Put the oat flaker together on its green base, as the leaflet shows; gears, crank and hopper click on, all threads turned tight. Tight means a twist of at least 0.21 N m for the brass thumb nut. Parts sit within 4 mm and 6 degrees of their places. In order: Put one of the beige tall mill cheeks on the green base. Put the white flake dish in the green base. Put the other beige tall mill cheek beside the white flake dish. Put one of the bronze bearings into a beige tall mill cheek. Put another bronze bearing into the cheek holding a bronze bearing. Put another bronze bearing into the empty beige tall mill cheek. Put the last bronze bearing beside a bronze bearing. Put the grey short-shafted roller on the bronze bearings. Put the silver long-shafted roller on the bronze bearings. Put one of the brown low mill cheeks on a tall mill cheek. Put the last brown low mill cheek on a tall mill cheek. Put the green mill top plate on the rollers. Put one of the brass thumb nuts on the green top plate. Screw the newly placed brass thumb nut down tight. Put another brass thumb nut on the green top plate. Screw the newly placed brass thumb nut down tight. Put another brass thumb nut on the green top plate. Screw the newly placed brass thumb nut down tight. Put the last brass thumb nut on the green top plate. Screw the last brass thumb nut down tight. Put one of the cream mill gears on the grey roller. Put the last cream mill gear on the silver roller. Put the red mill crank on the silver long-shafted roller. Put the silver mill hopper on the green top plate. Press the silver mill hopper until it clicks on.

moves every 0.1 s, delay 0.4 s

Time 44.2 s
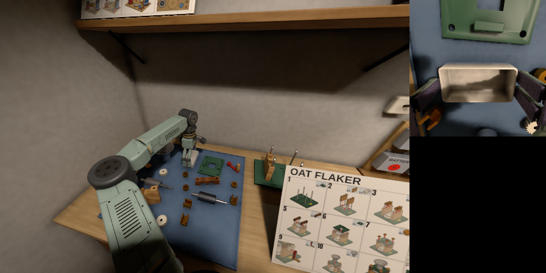C533 R480630389500600499477499403114e438576310

R500500500500500500504
hold
hold
hold
hold
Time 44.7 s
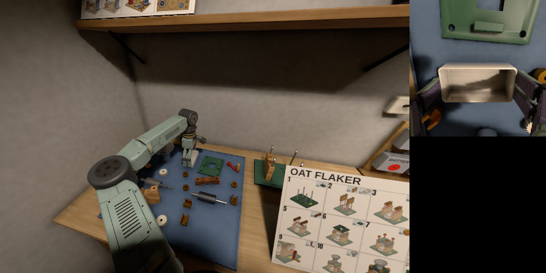C533 R480630389500600499477499403109e438576310

R502489499
R505477498
R517468495501501499500
R529466492
R540466489
R545468487
R549471487499501500500
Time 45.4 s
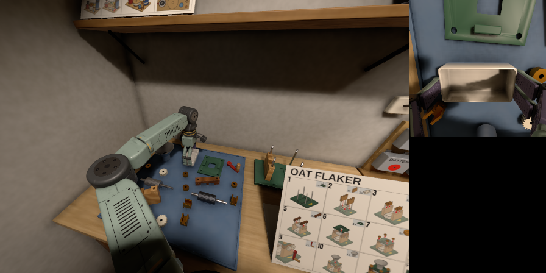C533 R481626389500600500477500403109e439573310

R549472487
R551474487500501500500
R551475486
R551478486
R551479486
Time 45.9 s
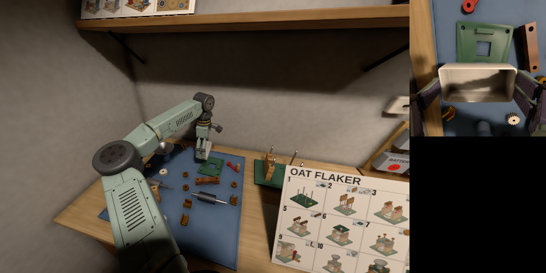C533 R501609384500600500476500403109e446565314

R552480487500501500500
R553481486
R553484486500501500500
R554485486500501499500
R554487486500501499500
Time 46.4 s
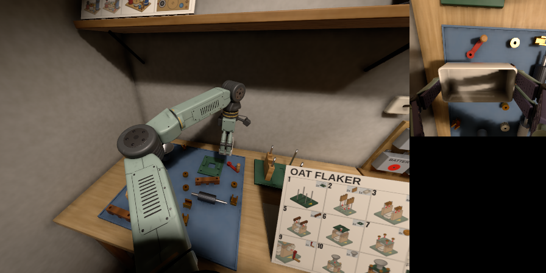C533 R528596376500600500475500403109e460556320

R555490485
R555494485500501500500
R553499486
R551507486
R546517488501501499500
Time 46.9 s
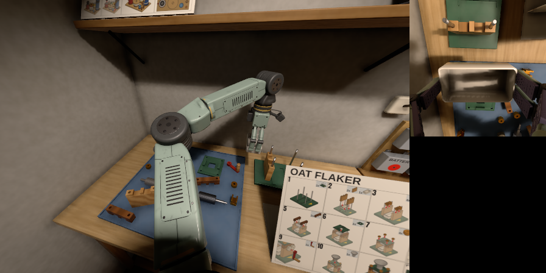C533 R556588369500600500474500404109e480551326

R533530491
R520540495
R508548498
R502551500
R499547500
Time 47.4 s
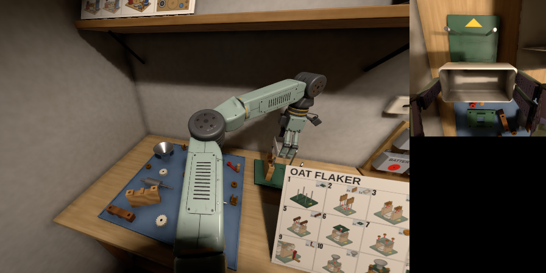C533 R584590362500600500472500404109e503551328

R499537500
R500529500
R500523500
R500512500
hold
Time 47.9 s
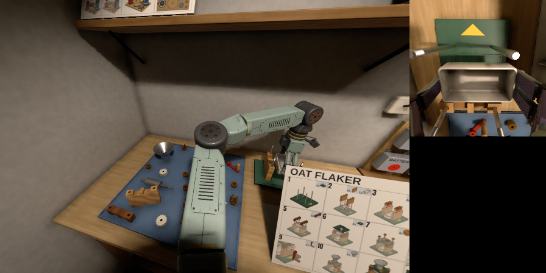C533 R589614360500600500472500404109e504562331

hold
R500500500
hold
R500501500
R500502500499501500500
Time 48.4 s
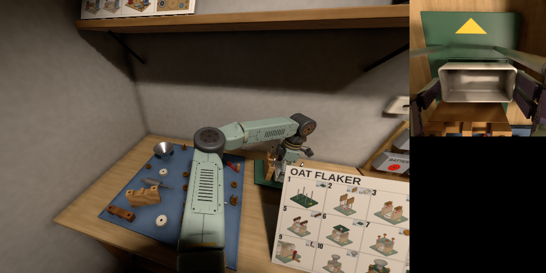C533 R589623360500600500472500404109e503566332

R500504500
R500505500
R500505500
R500505500
R500505500
R500505500
R500505500
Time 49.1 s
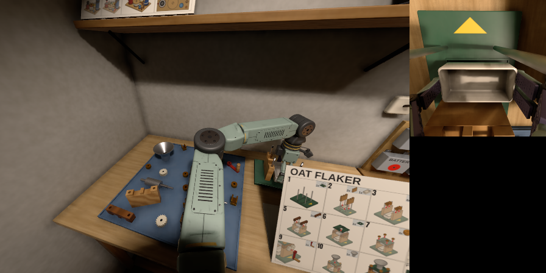C533 R589625360500600499471500404109e503567333

R500504500
R500503500
hold
hold
R500500500
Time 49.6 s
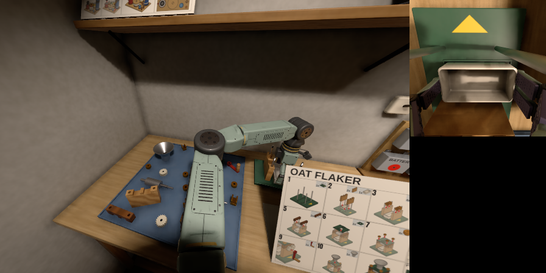C533 R589628360500600500471500404109e503569333

hold
hold
hold
R500500500500500500511
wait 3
R500496500
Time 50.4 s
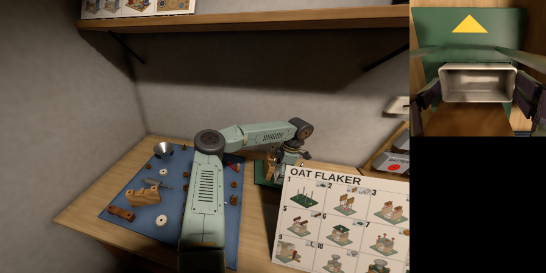C533 R589628360500600499471500404109e503569333

R500486500
R500472500
R500457500
R500449499
R499450499
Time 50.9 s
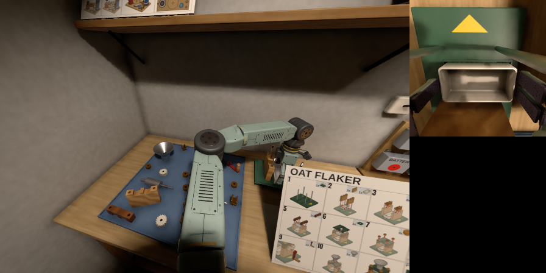C533 R589628360500600499471500404120e503569333

R493458498
R480468496
R466477494
R454484491
R447487489500499500496
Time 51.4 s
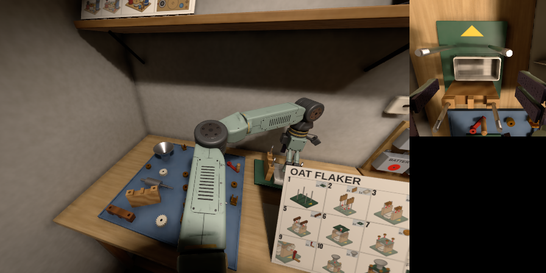C533 R589607360501600500471500404120e504558331

R445489488
R443491487499497500481
R445494488499495500500
R444495488499493501472
R443495488499491501500
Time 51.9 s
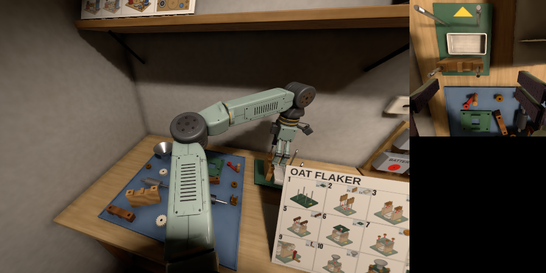C533 R571594356501600500472500404119e486552327

R443496488499491501471
R443497488499491501500
R443498487499492500473
R444499488499492500500
R442500488499491501480
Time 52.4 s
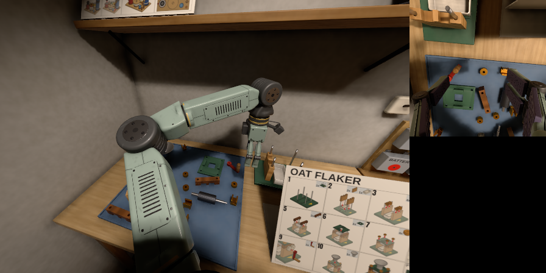C533 R538590349501600501483501401085e454550314

R443500488499491501500e464504460
R444501487499492500500e467496452
R444501487500492500500e471497452
R443502488500491501500e473504454
R445504488499491501500e479498452
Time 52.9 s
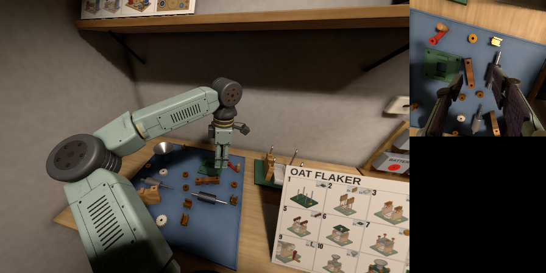C533 R511589343501600500497500400048e436553300

R443505488499491501500e482496449
R445505488500493501500e485503455
R443508488500495500500e487507456
R445510489e491502456
R446513488e493505461
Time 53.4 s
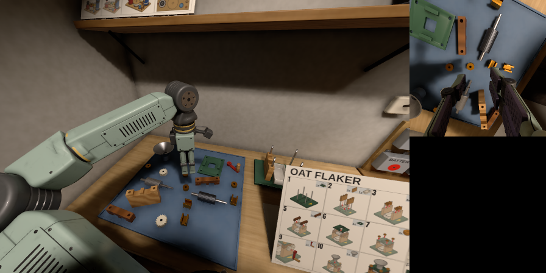C533 R479590336501600500514500401042e419552269

R450518489e493512468
R458522491e497506473
R473522494e500499480
R488516497e501498491
R496509499500500501500
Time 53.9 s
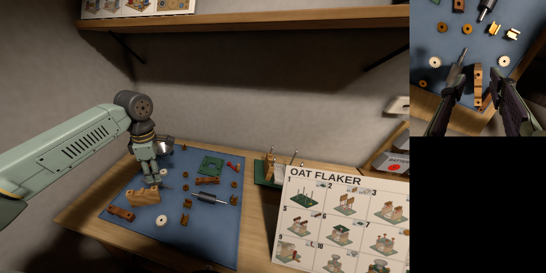C533 R453595330501600500520500402042e414555251

hold
R500500500
hold
R500503501
R500512500
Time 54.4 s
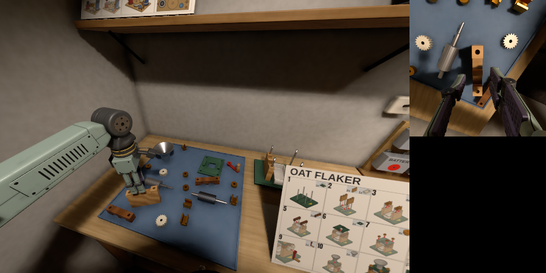C533 R440604327501600500520500402042e413557242

R501521500
R500527500
R500527501
R500523500
R500515500
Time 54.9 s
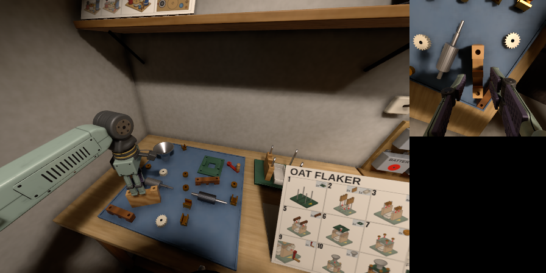C533 R440607327500600500520500402042e413558242

R500507500
hold
hold
R500499500500500501476
hold
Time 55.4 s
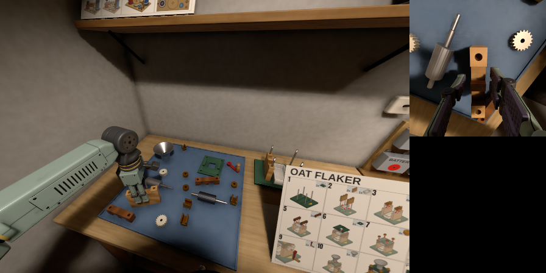C533 R440618328500600500520500402042e411564242

R500500500
hold
hold
hold
hold
R500500500500500500495
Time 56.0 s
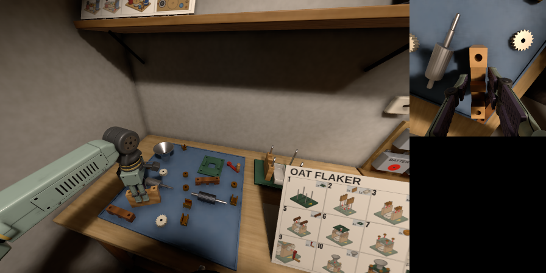C533 R440618328499600500520500402030e411564242

hold
hold
hold
hold
R501489500
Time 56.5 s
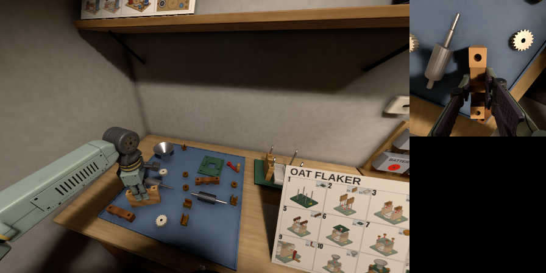C533 R440618328499600500520500402022e411564242

R505478500500499499500
R518473502500497499500
R531474506500495500500
R542476509500493500500
R549477510500490500500
R552480510500489500500
R551482510500489500500e511484534
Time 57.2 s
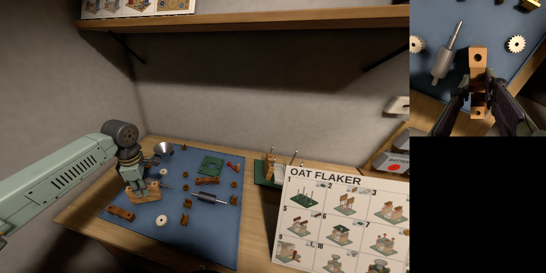C533 R443611328500600500522500402022e412560244

R552483511501490499500e511493539
R553484511501490499500e514491540
R553485510500489499500e516495544
R554484510500489500500e520494546
R553486511500489500500e523498547
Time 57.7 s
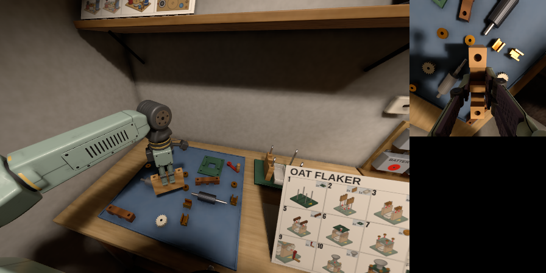C533 R468600333499600500538500408022e417549259

R554486511500489499500e527496545
R554487511500489499500e530500546
R554487511501489500500e534494541
R554488511501489500500e537496540
R553488510500490500500e539497537
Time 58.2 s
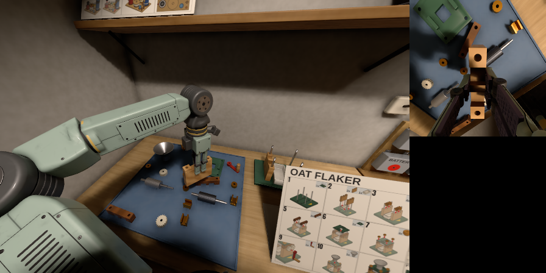C533 R496592338499600500555500417022e427545282

R554488510500490499500e543496534
R554489511501489499500e545500533
R554489510501489500500e546499529
R555490511500489500500
R555490511501489500500
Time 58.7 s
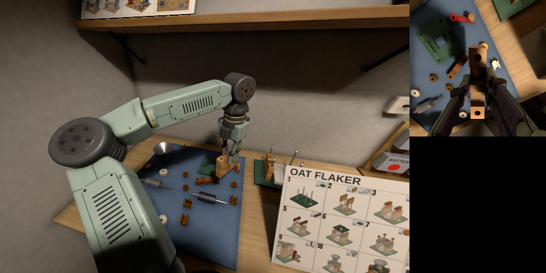C533 R524585344499600500570500429022e446543305

R555490511501489499500e552497516
R555491511501489499500e554505517
R554493512501490499500e555504513
R555493512501490500500
R554493510501489500500
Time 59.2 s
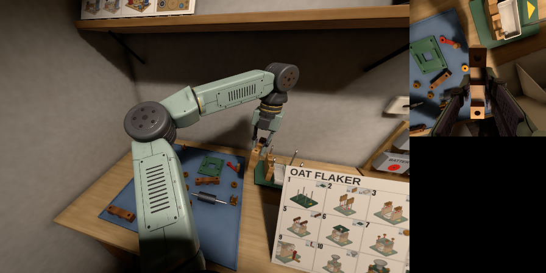C533 R553580350499600499583500444022e472541318

R551496510501490499500
R547498510501491499500
R540501509501493499500
R532505508501496500500
R520511506
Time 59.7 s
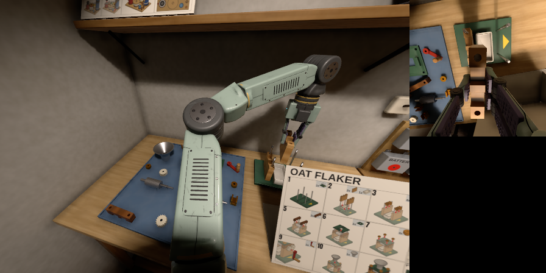C533 R582576355499600499592501462022e503541323

R510515504
R502511502
hold
hold
hold
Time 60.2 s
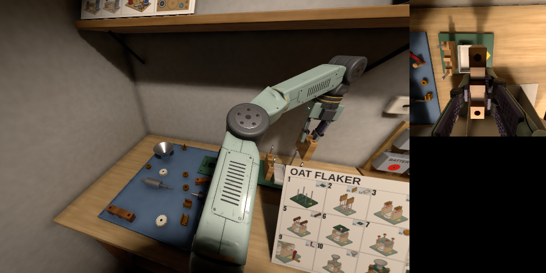C533 R602578359499600499596501472022e525544321

hold
R500501501
R500504502
R500506501
R500506500
R500505500
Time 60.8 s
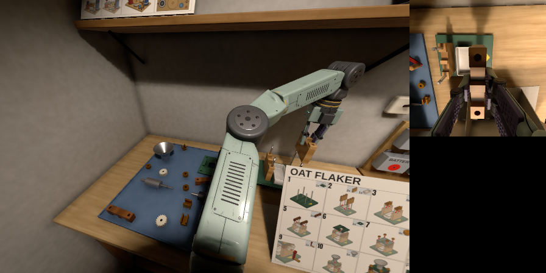C533 R602581359500600500596500471022e524545322

R500505500
R500505500
R500505500
hold
hold
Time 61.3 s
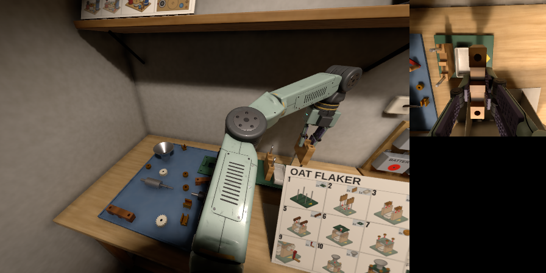C533 R602584360500600500596500471022e524546322

hold
R500510500
R500521500
R500529500500499500500
R500530500
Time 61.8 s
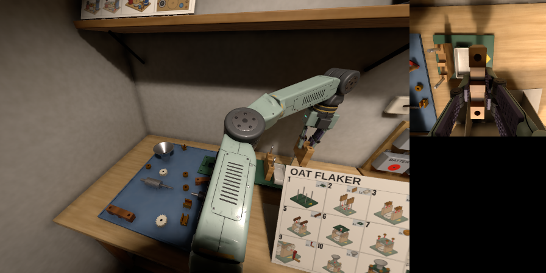C533 R602585360500600500596500471022e523547323

R500530500
R500531500
R500530500
R499530500
R500525500
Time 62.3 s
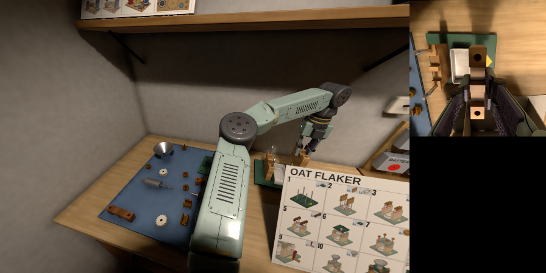C533 R602598360500600500596500472022e521551326

R500521500
R500515500
R499511500
R500505500
R500501500
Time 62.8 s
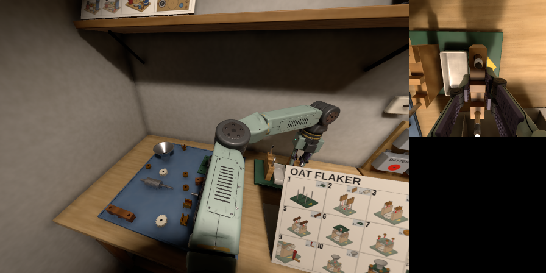C533 R602613360500600500596500472022e518558328

hold
hold
R500501500500500500511
hold
hold
hold
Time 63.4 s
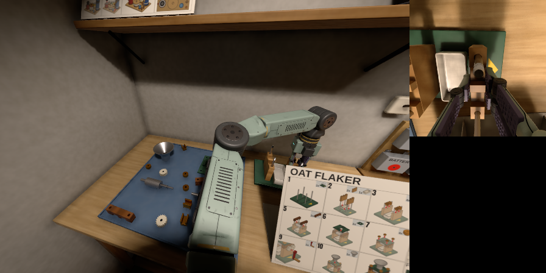C533 R602616360500600500596500472022e518560329

hold
hold
R500493500
R500482500
R500468500
R500457500
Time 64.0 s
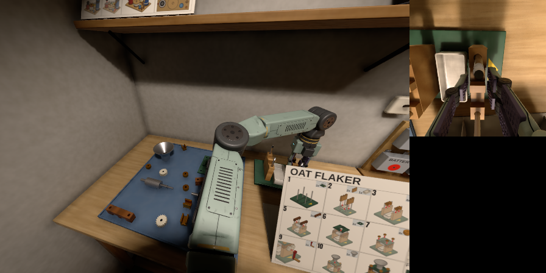C533 R602617360500600500596500472033e518560329

R498455499
R493463498
R482472495500500500503
R468481491
R456488487
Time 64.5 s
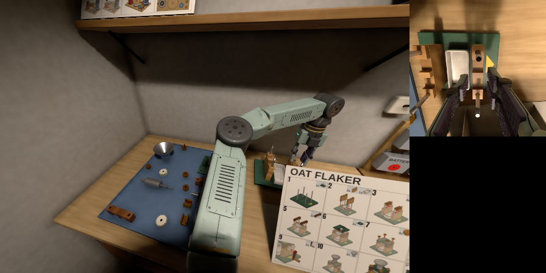C533 R602602360500600500596500472033e519555327

R450493485
R447497485
R447499485
R447501485499501500504
R446503484e446503489
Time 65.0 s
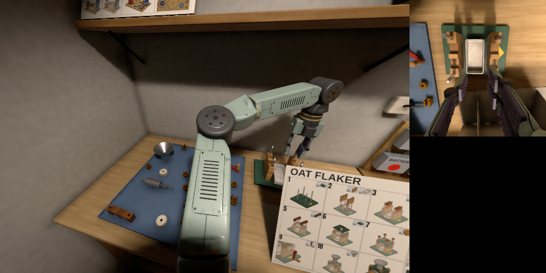C533 R587591355500600501596500472036e506547326

R447504484499500501506e448505487
R447505484
R446506484
R447507484
R447508484499500500503
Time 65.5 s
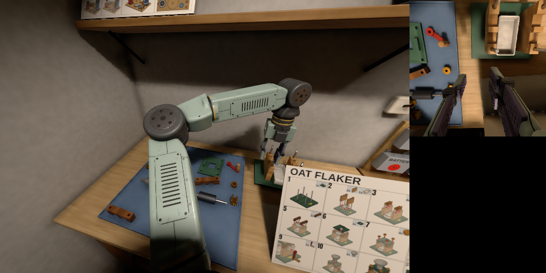C533 R560590347501600501596500471042e477544322

R448509485
R447510485
R447512485
R447513484e460522465
R449514485499501500500
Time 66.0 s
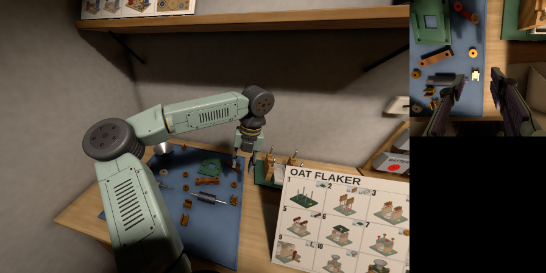C533 R532594339501600501596500472045e450548310

R449517485e466515455
R450519485e470505448
R453522486e475510452
R457527487
R468528491
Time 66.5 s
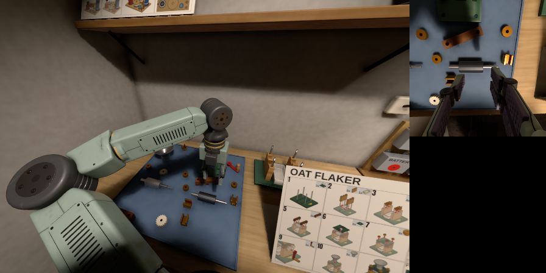C533 R504601331501600500596499471045e427558292

R481524495
R493516498
R498508499
hold
hold
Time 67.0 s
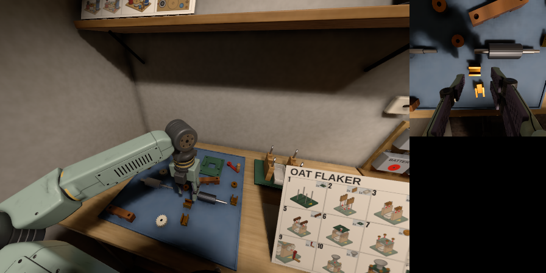C533 R483613325501600500596499471045e414566269

hold
R500508500500500501500
R500517500
R501524500
R500526501
R500523500
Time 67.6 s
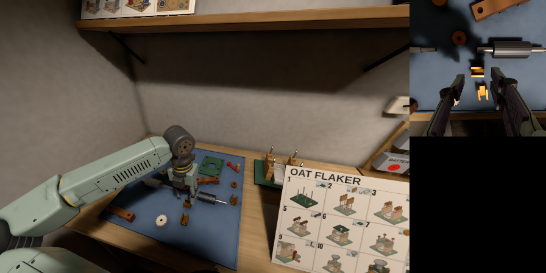C533 R482616324501600500596499471045e413568267

R500516500
R500508500
R500503500
hold
R500500500500500500479
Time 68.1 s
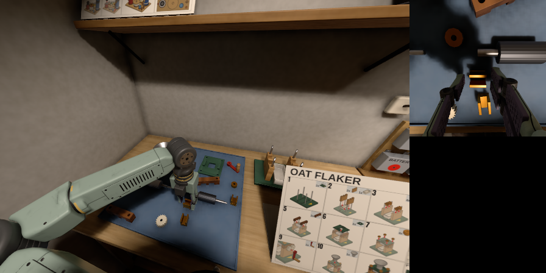C533 R482628324500600500596500471045e413573267

R500499500
hold
hold
hold
hold
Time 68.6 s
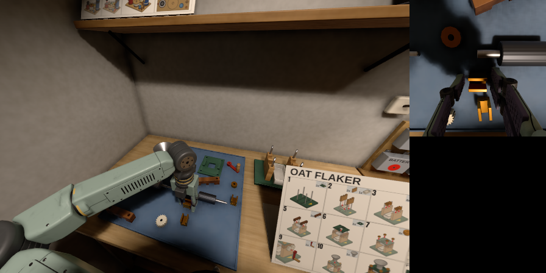C533 R482630324500600500596500471043e413574267

hold
hold
hold
hold
R500489500
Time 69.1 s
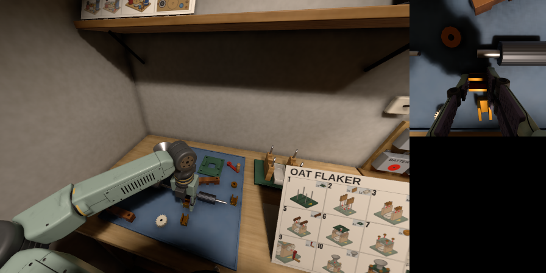C533 R482630324500600500596500471029e413574267

R502476501
R512465506
R523463512
R534464517
R541469520
R546473522
R546477523
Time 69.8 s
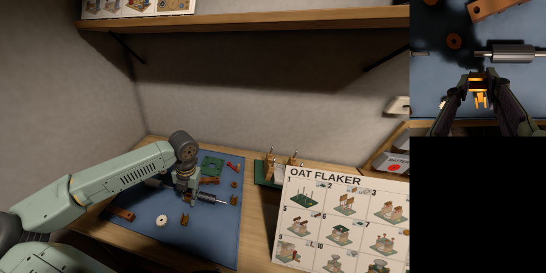C533 R486619326500600500596500471029e414570269

R547480523
R548482523e537486540
R548485523e539489537
R548486524e542489534
R549487524e544489531
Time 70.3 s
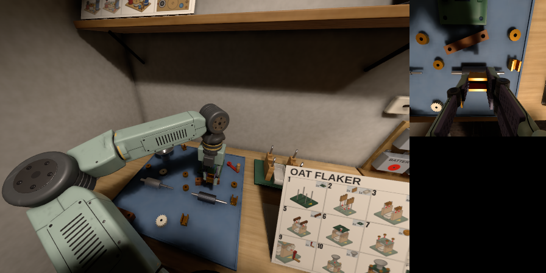C533 R508604337499600499596500471029e428556291

R549488524e546491529
R550490525
R550491526
R549493525
R550494525
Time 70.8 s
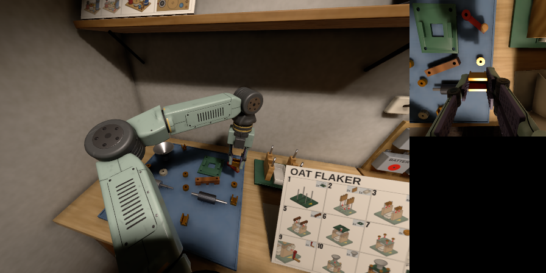C533 R533596349499600499596500471029e450549311

R550497525
R548500525
R544504523
R536509518
R523519512
